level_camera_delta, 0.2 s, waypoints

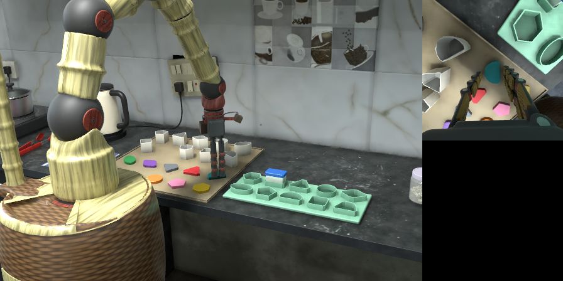R -16 670 1524, -1 100 -1, 20 -1 -98, 55. Camera 709, -2 35 94, 100 5 0

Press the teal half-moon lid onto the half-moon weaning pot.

R500509500500500500500
